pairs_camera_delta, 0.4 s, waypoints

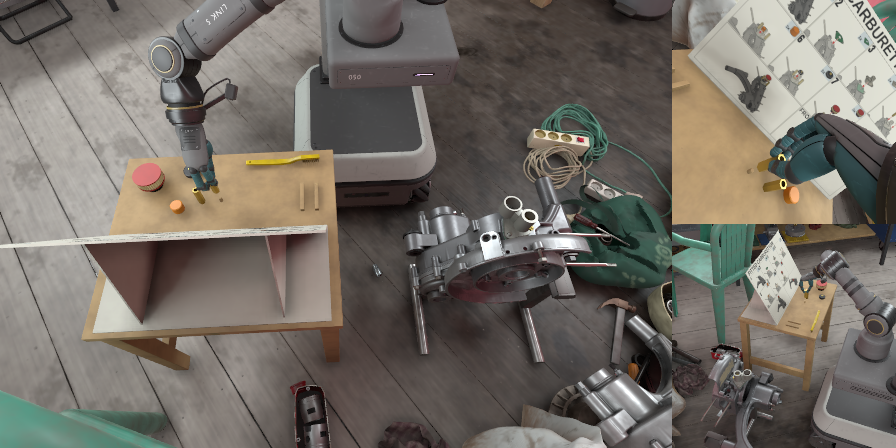R -241 -87 737, 1 48 88, 5 87 -48, 4, tips 13 31 104, 20 45 105, 5 49 105. Base. Camera 1099, -1 -48 -88

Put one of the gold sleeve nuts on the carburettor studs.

position x=+20 y=-8 z=-24 rotation rx=-2.5 ry=-1.8 rz=+0.1 grip=-4 thumb thumb_x=+1 thumb_y=+10 thumb_z=-3 index index_x=-1 index_y=-4 index_z=-1 middle middle_x=+0 middle_y=-6 middle_z=-3 | base forward=+0 left=+0 turn_left=+0.0
